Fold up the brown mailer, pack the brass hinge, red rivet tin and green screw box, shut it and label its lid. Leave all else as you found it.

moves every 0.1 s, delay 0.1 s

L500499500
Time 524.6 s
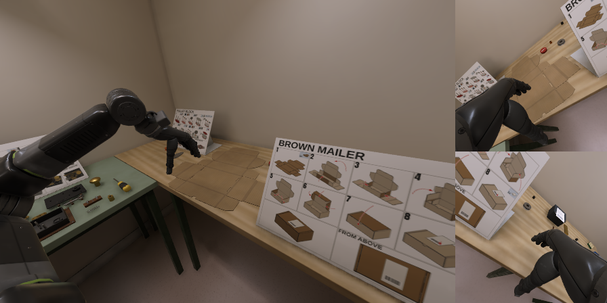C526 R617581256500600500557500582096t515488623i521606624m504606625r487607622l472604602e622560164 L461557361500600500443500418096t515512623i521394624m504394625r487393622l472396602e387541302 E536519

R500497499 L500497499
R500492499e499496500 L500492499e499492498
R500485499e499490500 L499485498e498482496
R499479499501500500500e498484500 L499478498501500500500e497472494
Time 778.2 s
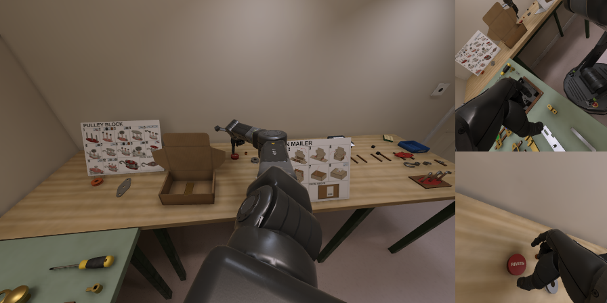C536 R513638455500600500532500595052t515501625i515592626m507544574r490540566l478539560e540570362 L406625192500600499477499403040t515491624i515415625m507457574r490460566l479461559e448600118 E434535

R498499498500501500500
R498500499
hold
hold
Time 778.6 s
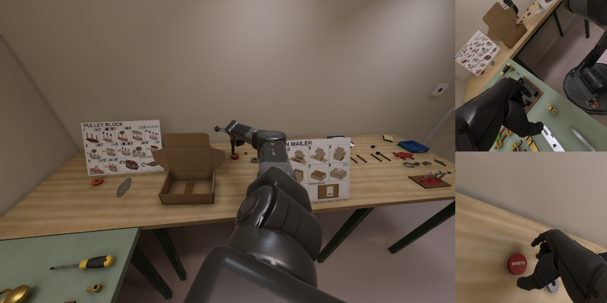C536 R513638455500600500532500595052t515501625i515592626m507544574r490540566l478539560e539571362 L406625192500600499477499403040t515491624i515415625m507457574r490460566l479461559e448600118 E434535

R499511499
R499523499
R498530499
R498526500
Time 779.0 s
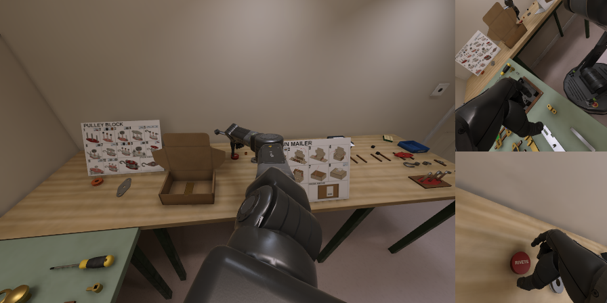C536 R513644455500600500532500595052t515501625i515592626m507544574r490540566l478539560e537574362 L406625192500600499477499403040t515491624i515415625m507457574r490460566l479461559e448600118 E434535

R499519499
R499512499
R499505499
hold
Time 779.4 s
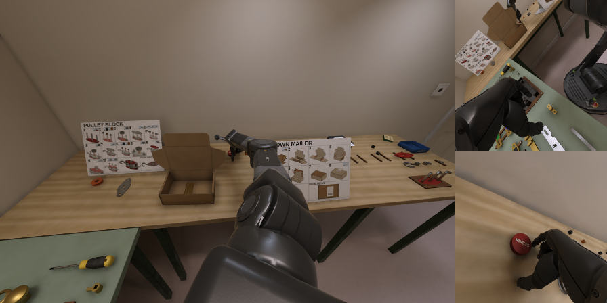C536 R513652455500600500532500595052t515501625i515592626m507544574r490540566l478539560e533579361 L406625192500600499477499403040t515491624i515415625m507457574r490460566l479461559e448600118 E434535

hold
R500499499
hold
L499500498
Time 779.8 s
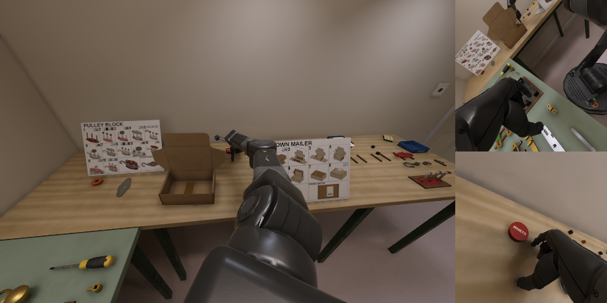C536 R513652455500600500532500595052t515501625i515592626m507544574r490540566l478539560e532580361 L406625192500600499477499403040t515491624i515415625m507457574r490460566l479461559e448600118 E434535

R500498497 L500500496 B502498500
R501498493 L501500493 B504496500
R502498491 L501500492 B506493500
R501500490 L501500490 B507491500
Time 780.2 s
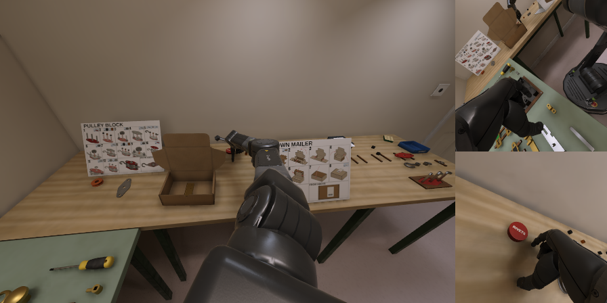C536 R513652454500600500532500595052t515501625i515592626m507544574r490540566l478539560e535579361 L407625191500600500477500403040t515491624i515415625m507457574r490460566l479461559e449600118 E434535

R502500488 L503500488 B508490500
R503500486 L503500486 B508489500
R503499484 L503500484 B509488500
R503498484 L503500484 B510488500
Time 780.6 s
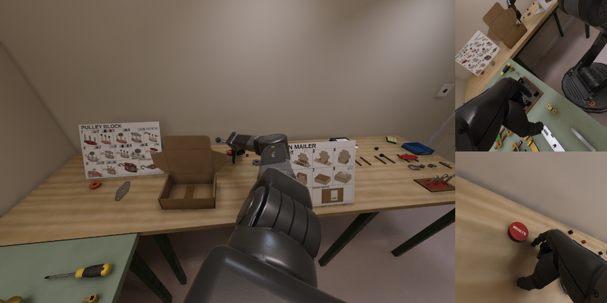C536 R515652449500600500533500595052t515501625i515592626m507544574r490540566l478539560e542574360 L408625185500600500477500403040t515491624i515415625m507457574r490460566l479461559e454600115 E434535

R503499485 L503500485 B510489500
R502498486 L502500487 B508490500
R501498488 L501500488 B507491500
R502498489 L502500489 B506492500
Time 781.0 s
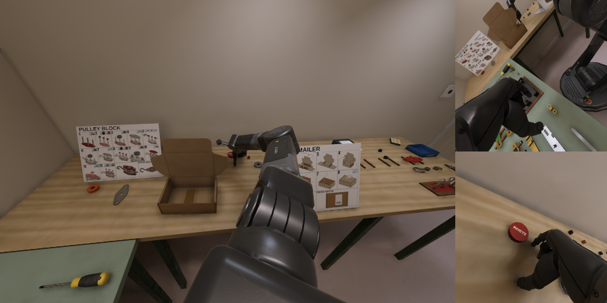C536 R516652443500600500533500595052t515501625i515592626m507544574r490540566l478539560e547567360 L410625180500600500477500403040t515491624i515415625m507457574r490460566l479461559e459600114 E434535

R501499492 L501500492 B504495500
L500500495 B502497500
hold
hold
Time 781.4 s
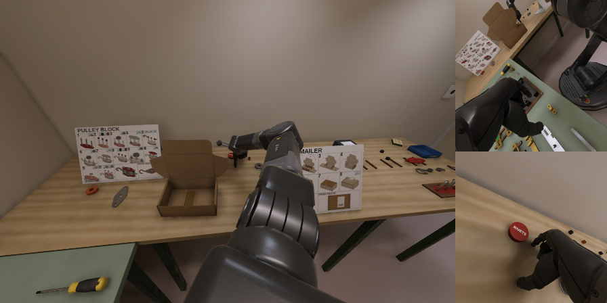C536 R517652440500600500533500595052t515501625i515592626m507544574r490540566l478539560e548563360 L410625177500600499477500403040t515491624i515415625m507457574r490460566l479461559e461601114 E434535

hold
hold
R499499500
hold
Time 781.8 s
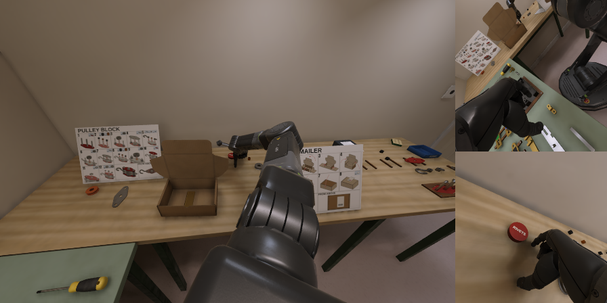C536 R517652441500600500533500595052t515501625i515592626m507544574r490540566l478539560e548563361 L410625177500600499477500403040t515491624i515415625m507457574r490460566l479461559e461601115 E434535

hold
R499499499
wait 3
R498484500
R496470502
R491465513
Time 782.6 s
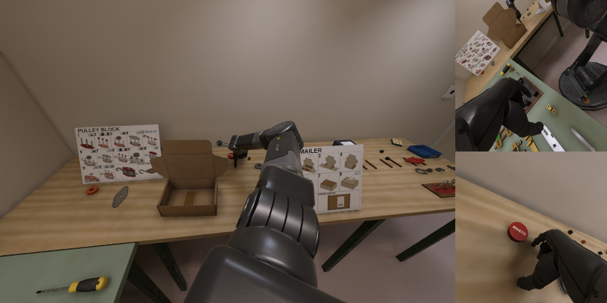C536 R517651440500600500533501595052t515501625i515592626m507544574r490540566l478539560e548562361 L410625177500600499477499403040t515491624i515415625m507457574r490460566l479461559e461601114 E434535

R484473524
R480482535500500500500
R478489539
R484496527
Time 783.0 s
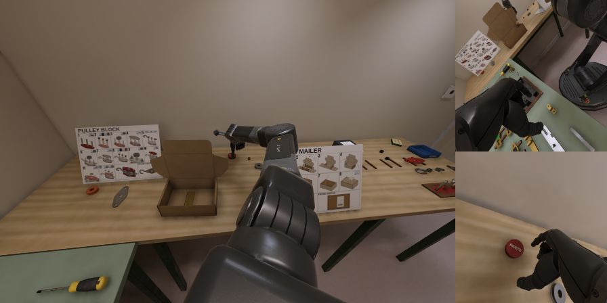C536 R512639450499600500532500595052t515501625i515592626m507544574r490540566l478539560e544567362 L410625177500600499477500403040t515491624i515415625m507457574r490460566l479461559e460601115 E434535

R491499511
R499499502501500499500
hold
hold
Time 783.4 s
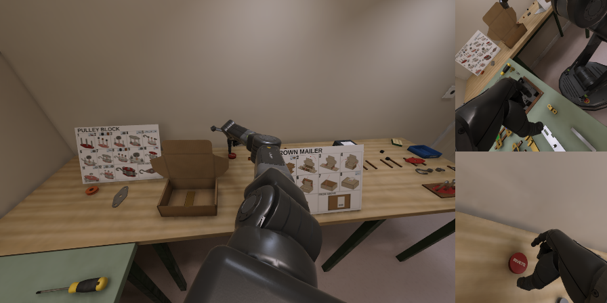C536 R508638456500600500532500595052t515501625i515592626m507544574r490540566l478539560e534575362 L411625177500600499477499403040t515491624i515415625m507457574r490460566l479461559e461601114 E434535

hold
hold
hold
R498498499
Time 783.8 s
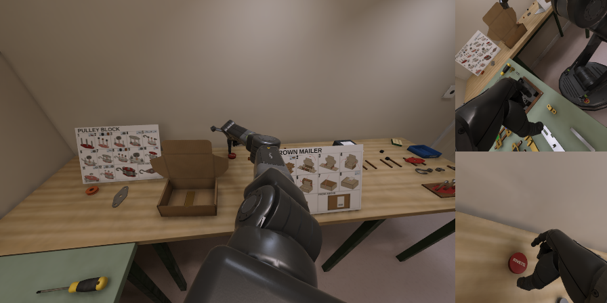C536 R508638456500600500532500595052t515501625i515592626m507544574r490540566l478539560e534576362 L411625177500600499477499403040t515491624i515415625m507457574r490460566l479461559e461601114 E434535

hold
R498498499
hold
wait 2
R499511500
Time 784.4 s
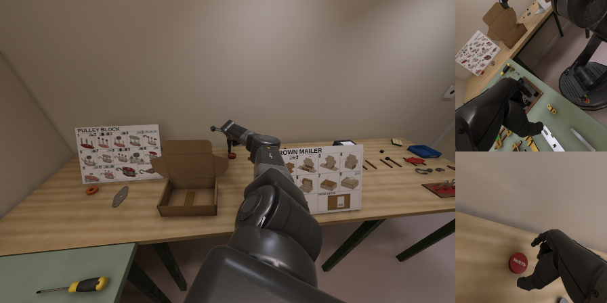C536 R508638456500600500532500595052t515501625i515592626m507544574r490540566l478539560e534576362 L410625177500600499477499403040t515491624i515415625m507457574r490460566l479461559e461601114 E434535

R499523501
R499530501
R498526501
R498519500
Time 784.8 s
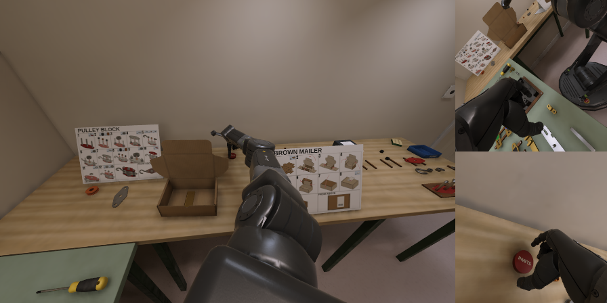C536 R508647457500600500532500595052t515501625i515592626m507544574r490540566l478539560e530580362 L410625177500600499477499403040t515491624i515415625m507457574r490460566l479461559e461601114 E434535

R499512499
R500505499
hold
R499499500
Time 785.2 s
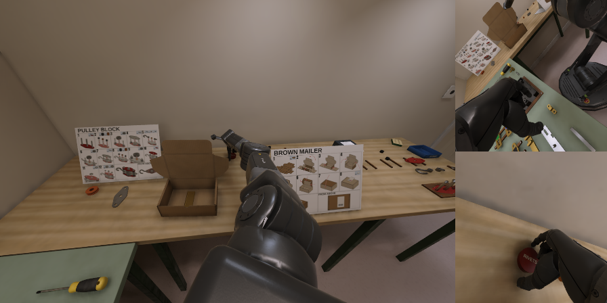C536 R508652457500600500532500595052t515501625i515592626m507544574r490540566l478539560e526583361 L411625177500600499477499403040t515491624i515415625m507457574r490460566l479461559e461601114 E434535

hold
hold
hold
Rt500504500i500496500
hold
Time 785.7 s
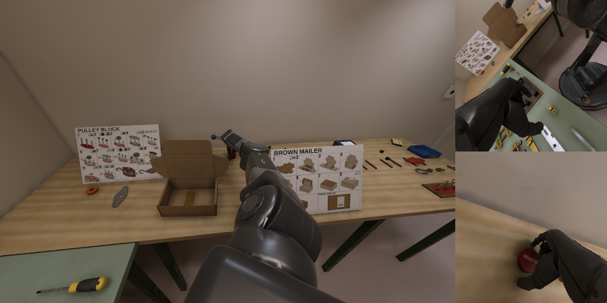C536 R508652457500600500532500595052t515501625i515592626m507544574r490540566l478539560e525583361 L411625177500600499477499403040t515491624i515415625m507457574r490460566l479461559e461601114 E434535

Rt500504500
Rt500504500i500496500
Rt500504500
Rt500504500i500496500
Rt500504500i500496500
Rt500504500i500496500
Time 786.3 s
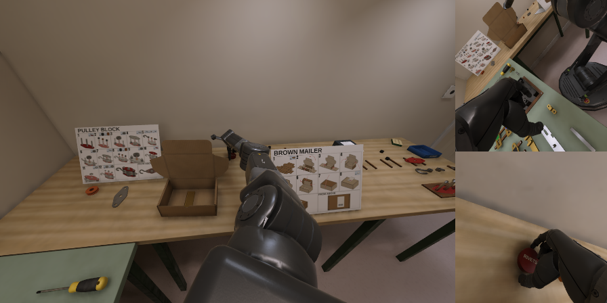C536 R508652457500600500532500595042t515508624i515585626m507544574r490540566l478539560e525583361 L410625177500600499477499403040t515491624i515415625m507457574r490460566l479461559e461601114 E434535

Rt500504500i500496500
Rt500504500i500496500
Rt500503500i500495500
Rt500499500i499500500
Rt500504499i500495499r500500499l501500499
